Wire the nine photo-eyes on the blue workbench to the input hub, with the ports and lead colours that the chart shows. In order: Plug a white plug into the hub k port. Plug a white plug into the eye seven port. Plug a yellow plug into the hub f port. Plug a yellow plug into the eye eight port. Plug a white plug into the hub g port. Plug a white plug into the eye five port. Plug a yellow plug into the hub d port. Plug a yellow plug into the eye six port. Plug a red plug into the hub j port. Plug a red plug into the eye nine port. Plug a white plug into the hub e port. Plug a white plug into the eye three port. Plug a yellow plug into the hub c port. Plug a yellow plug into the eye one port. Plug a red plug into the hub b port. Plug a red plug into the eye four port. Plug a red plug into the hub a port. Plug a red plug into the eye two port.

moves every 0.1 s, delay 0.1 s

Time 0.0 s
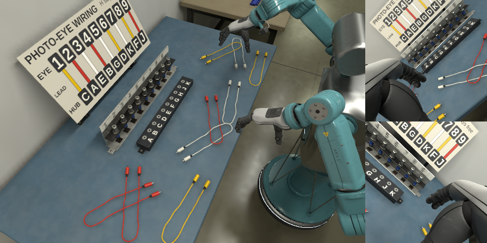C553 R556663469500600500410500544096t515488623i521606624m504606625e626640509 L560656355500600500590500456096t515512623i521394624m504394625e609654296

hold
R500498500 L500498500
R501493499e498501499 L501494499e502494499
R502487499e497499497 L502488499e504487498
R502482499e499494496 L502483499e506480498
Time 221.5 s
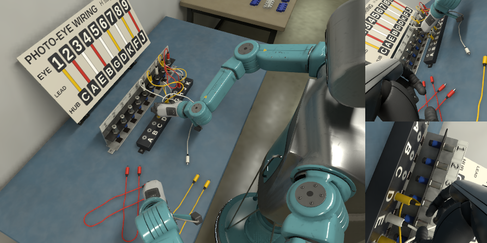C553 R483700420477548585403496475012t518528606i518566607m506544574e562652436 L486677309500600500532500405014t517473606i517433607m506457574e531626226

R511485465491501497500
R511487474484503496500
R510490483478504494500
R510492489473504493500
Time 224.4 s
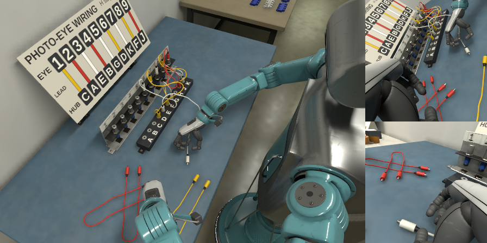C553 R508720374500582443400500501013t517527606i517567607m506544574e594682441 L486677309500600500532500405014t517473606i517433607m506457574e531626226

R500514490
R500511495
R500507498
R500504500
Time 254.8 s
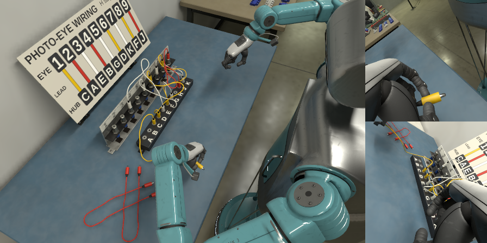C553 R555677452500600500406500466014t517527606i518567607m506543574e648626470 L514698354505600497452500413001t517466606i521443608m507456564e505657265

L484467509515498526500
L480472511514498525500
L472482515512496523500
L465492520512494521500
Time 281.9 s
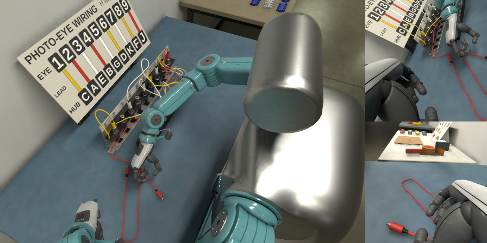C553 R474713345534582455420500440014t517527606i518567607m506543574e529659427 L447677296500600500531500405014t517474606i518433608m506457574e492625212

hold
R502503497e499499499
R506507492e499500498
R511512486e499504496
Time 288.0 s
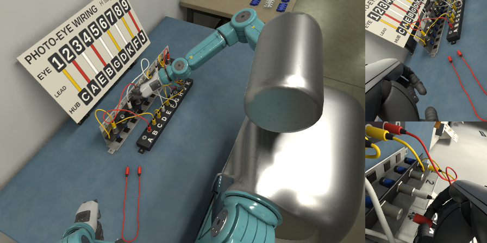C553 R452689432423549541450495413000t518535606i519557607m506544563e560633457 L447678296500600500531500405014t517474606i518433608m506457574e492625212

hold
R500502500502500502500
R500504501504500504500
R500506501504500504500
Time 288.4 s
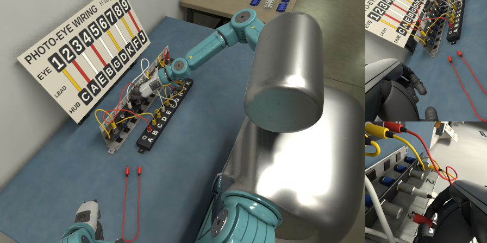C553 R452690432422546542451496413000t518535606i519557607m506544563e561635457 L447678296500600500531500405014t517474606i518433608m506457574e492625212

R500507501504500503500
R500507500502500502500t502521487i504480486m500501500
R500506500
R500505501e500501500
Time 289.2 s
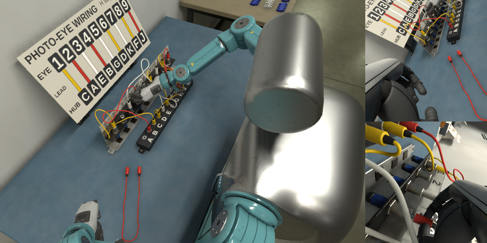C553 R452693432420541544451497413001t517535606i519557608m506545563e561639457 L447678295500600500531500405014t517474606i518433608m506457574e492625212

hold
R501504502
R501506502
R501508502
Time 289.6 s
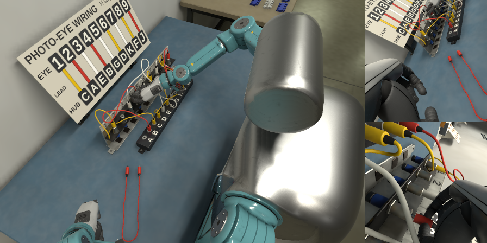C553 R452693432420541544451497413001t517536606i519557608m506545563e561639456 L447677295500600500531500405014t517474606i518433608m506457574e492625212

R502509503
R502510503
R502511503
R502512503
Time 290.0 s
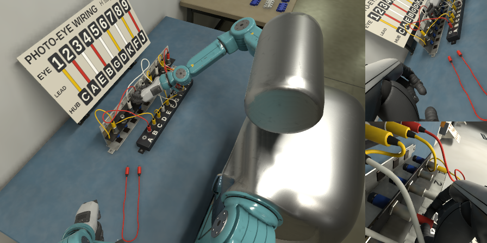C553 R452694432420540544451497413001t516536605i519557608m506545563e561641456 L447677295500600500531500405014t517474606i518433608m506457574e492625212

R502513503
hold
R501509503501500499500
R501507502
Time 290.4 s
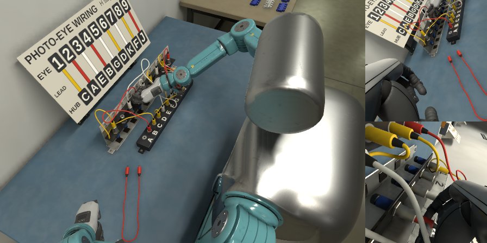C553 R452695432420540544451497413001t516536605i519557607m506545563e561642456 L447677295500600500531500405014t517474606i518433608m506457574e492625212

R501504502
R501502501
R501501501
hold
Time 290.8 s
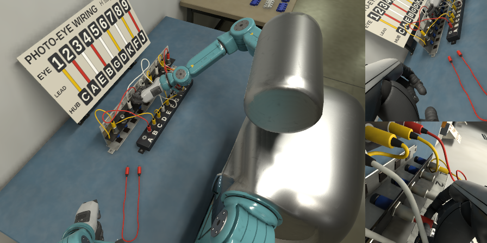C553 R452695432420541544451497413001t517536606i519557608m506545563e561641456 L447678295500600500531500405014t517474606i518433608m506457574e492625212

hold
R500500500500500500500
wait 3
Rt503519488i504480487
Rt502512494i502488493m500499504
Rt501502499i500499498m500500506
Rt500497500i499505500m500499509
Rt500496501i499505500m500499508
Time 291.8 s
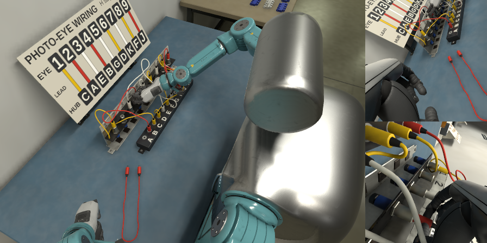C553 R452695432420541544451497413002t518534606i519559608m506545568e561641456 L447677295500600500531500405014t517474606i518433608m506457574e492625212

Ri499504500m500500502
R501500499t500497500m500500502 L500501502500498499500
R505498498t500499500 L501504506501494497500
R511495496t500498500i499502500 L503509512502488495500
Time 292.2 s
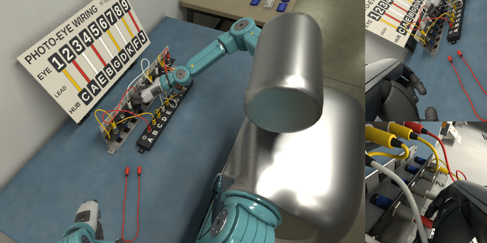C553 R452695432420541544451498413008t517530606i518563608m506544573e561640456 L447678296501600500534500406014t517474606i518433608m506457574e491627213

R518490491 L506515519504481493500
R524486487500500499500t500497500i500503500 L508519525506476491500
R529481485500501498500i500502500 L509521528507474490500
R531480487498503496500t500498500i500502500 L509522530508473491500
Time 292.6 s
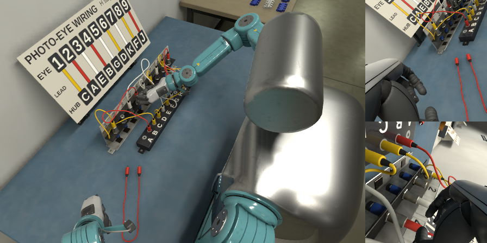C553 R461690427421542544450498413012t518528607i518566608m506544574e567634459 L450685305512599509560500420014t517474606i518433608m506457574e488639216

R530483494494506491500 L510522532509473492500
R529487501490510486500 L511522533510473493500
R528491506488513482500e514471502 L512523532510473494500
R529492510486514481500e519480501 L512524532511473495500
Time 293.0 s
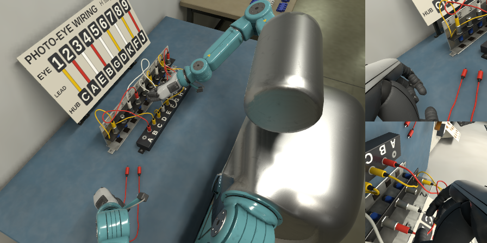C553 R475684426433558547441497420014t518527607i517567608m506544574e574622460 L455694320516595528586500450014t517474606i518433608m506457574e488660225

R530492512484515481500e526488502 L512524533512473496500
R532492513482515482500e527495500 L513526533511474497500
R532492514481515483500e530499500 L513530534511475499500
R532492515481515484500e531502499 L512530532510477500500
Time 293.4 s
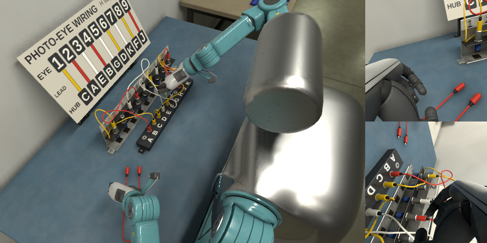C553 R490681430462583541424498435014t518527607i517567608m506544574e587619461 L460705335507587549599500487014t517474606i518433608m506457574e498684241

R533493515480515485500e531504498 L510523525507483500500
R535493516479515486500 L507515516504490501500
R537492517479515487500 L503508506
R534493516480514489500 L501503501500499500500
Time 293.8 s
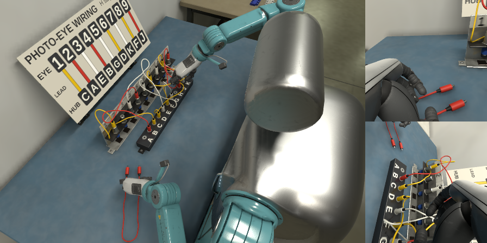C553 R506679436489598519412499453014t518527607i517567608m506544574e602622459 L463714345495582557600500508014t517474606i518433608m506457574e508692250

R526495512485510493500
R517497508490507496500
R508498504
hold
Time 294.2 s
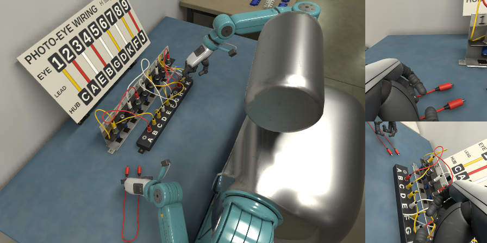C553 R516677439499600500406499466014t518527607i517567608m506544574e610626456 L463714345495582557600500509014t517474606i518433608m506457574e508693250

hold
hold
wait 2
L499500500
hold
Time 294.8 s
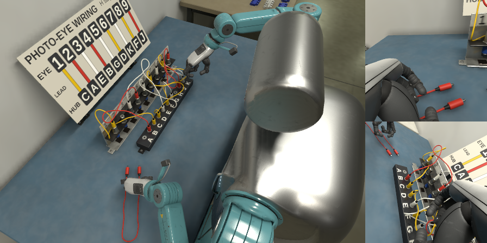C553 R516677440499600500406499466014t518527607i517567608m506544574e610626456 L463714345495582557600500509014t517474606i518433608m506457574e508693250

hold
L499503504
L498506510
L497511517
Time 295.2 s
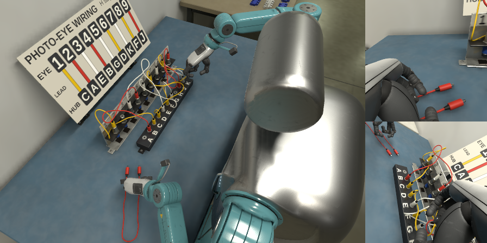C553 R516677439499600500406499466014t518527607i517567608m506544574e610626456 L463715346495582557600500509014t517474606i518433608m506457574e508693252

L497515522500499500500
L497518521
L498517517
L499515511
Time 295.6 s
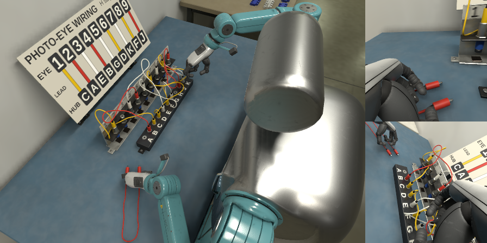C553 R516677440499600500406499466014t518527607i517567608m506544574e610626456 L461721355495582557600500510014t517474606i518433608m506457574e509696261

L499512507
L500508503
L500505501
hold
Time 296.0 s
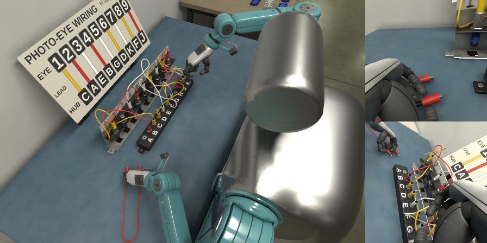C553 R516677440499600500406499466014t518527607i517567608m506544574e610626456 L461726357495582557600500510014t517474606i518433608m506457574e510697263

hold
hold
Lt500498500i500502500
Lt500495500i500505500
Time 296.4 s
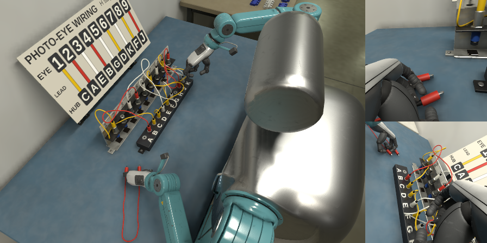C553 R516677440499600500406499466014t518527607i517567608m506544574e610626456 L461726357495582557600500510013t518474606i518433608m506457574e510697263

hold
Li500505500
Lt500498500i501505500
Lt500498500i501505500
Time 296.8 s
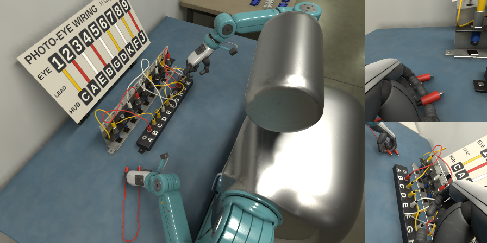C553 R516677440499600500406499466014t518527607i517567608m506544574e610626456 L461726357495582557600500510006t518469606i518439608m506457574e510697263

Lt500498500i501505500
Li499500500
Lt500494497i501506497m500500499
Lt501486493i502513492m500500497
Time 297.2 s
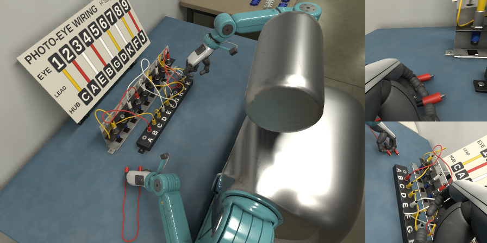C553 R516677440499600500406499466014t518527607i517567608m506544574e610626456 L461726357495582557600500510003t518467606i518442608m506457574e510697263

L500500500t502480488i504519487
L500495500t502484491i501515490m500500497
L500490500t503485491i498513491m500500497
L499480501500501500500t503489494i501510494m500500497e490499501
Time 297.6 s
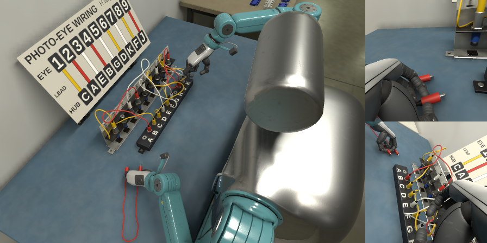C553 R516677440499600500406499466014t518527607i517567608m506544574e610626456 L461724357495582557600500510001t517466606i519444607m506457570e510697263

L500471502498503500500t502493496i502506496m500500497e484497503
L499462505494508500500i500507496m500500497
L499455508491514500500m500500497
L499451510489517501500t501491495i501510495m500500497
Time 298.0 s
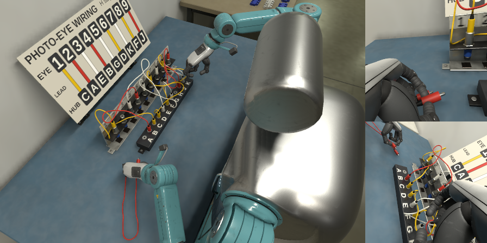C553 R516677440499600500406499466014t518527607i517567608m506544574e610626456 L461711358499585552600500501001t518466606i519443607m506457566e504695265

L500450511488518502500t501489494i502511494m500499498e458480527
L500450512487519502500t502487492i503513492m500499498e457475531
L500452512487519503500t502485491i503515491m500499499e461472533
L500461512487520504500t502483490i504516489
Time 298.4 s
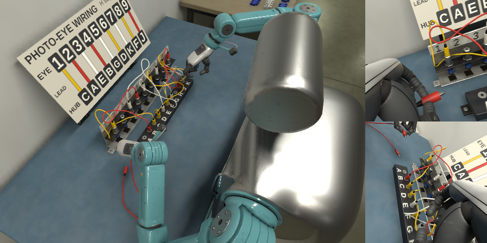C553 R516677440499600500406499466014t518527607i517567608m506544574e610626456 L461687363508594532596501471001t519465605i519443607m506455563e482684280

L501472512487521506500t501486493i503514492m500499499
L501484512487523508500t501491495i502510494m500499498
L501494513486524509500t500494497i501507497
L502499513487524510500i501507496
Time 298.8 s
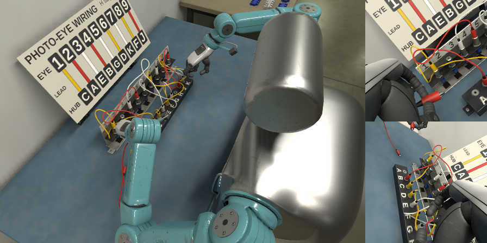C553 R516677440499600500406499466014t518527607i517567608m506544574e610626456 L462680367504599509580502440002t519466606i519443607m506454561e473674288

L503500512488525511500t501493496i502508495m500500501
L503500511490525513500t501494496i502508496
L503500511491524514500
L503501511492524515500
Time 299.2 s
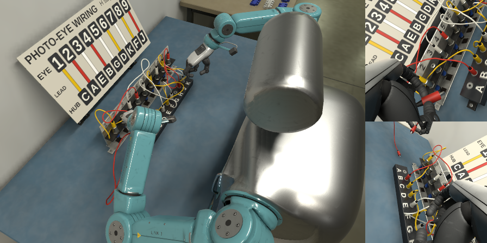C553 R516677440499600500406499466014t518527607i517567608m506544574e610626456 L462680372485599494552503415002t519466606i520443607m506454562e469667291

L504501511494525515500
L504501510495524516500
L503501509497524516500t500493496i501509495
L503501509498524516500
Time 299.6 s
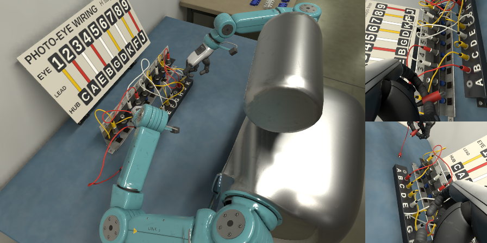C553 R516677440499600500406499466014t518527607i517567608m506544574e610626456 L463680376460592496517503402002t519466606i520443607m506454562e466664290

L503501508500524516500
L503501508502524517500t501490495i501511494
L503502507503525517500t501488493i501513492
L502506508504525516500t501486492i501514491
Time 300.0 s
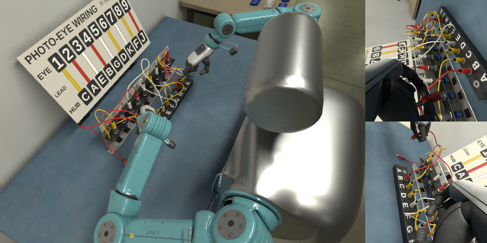C553 R516677440499600500406499466014t518527607i517567608m506544574e610626456 L463680381440578516479504402002t519466606i521443607m506454562e465662284

L502511509506524515500t502484491i502516489
L502523511508524515500t502482489i501518487e502504478
L501535513509524514500i503517488
L500542514509522512500t503480488i504519488
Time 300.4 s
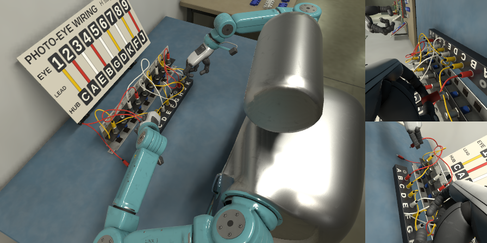C553 R516677440499600500406499466014t518527607i517567608m506544574e610626456 L464689387435560546445505417001t518465605i519443607m506454562e465664275

L499543514509519510500
L498537512506513507500
L496529509503507503500
L496520507t502481489
